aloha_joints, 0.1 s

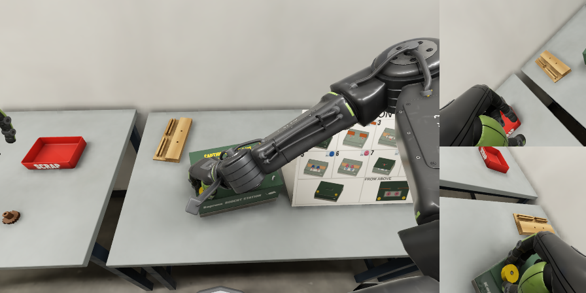R joints 99 28 -124 127 34 -55 92, 386 -31 117, 0 0 -100, 85 52 0, 18, tips 13 30 123, 24 64 125, 6 63 124, -10 40 64, -21 39 57. L joints 110 82 -90 117 91 -71 17, 433 330 334, 0 1 -100, -94 34 0, 11, tips 15 -29 124, 15 -65 126, 6 -44 74, -10 -40 66, -21 -39 59. Torso joints 464. Base. Camera 99 -15 630, 64 -13 -76, -20 -98 0
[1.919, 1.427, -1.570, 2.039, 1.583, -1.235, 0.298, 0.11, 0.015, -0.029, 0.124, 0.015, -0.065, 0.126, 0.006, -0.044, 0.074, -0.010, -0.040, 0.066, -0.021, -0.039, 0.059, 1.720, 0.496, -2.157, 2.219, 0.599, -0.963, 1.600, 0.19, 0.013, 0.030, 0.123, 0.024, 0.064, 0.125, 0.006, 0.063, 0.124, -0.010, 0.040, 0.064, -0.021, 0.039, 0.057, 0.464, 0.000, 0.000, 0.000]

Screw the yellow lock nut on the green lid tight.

[1.920, 1.426, -1.570, 2.036, 1.585, -1.236, 0.296, 0.11, 0.015, -0.028, 0.124, 0.015, -0.065, 0.126, 0.006, -0.043, 0.074, -0.010, -0.040, 0.066, -0.021, -0.039, 0.058, 1.622, 0.363, -2.040, 2.204, 0.686, -1.405, 1.990, 0.03, 0.019, 0.062, 0.110, 0.021, 0.046, 0.118, 0.005, 0.050, 0.118, -0.010, 0.040, 0.061, -0.020, 0.039, 0.056, 0.463, 0.000, 0.000, 0.000]
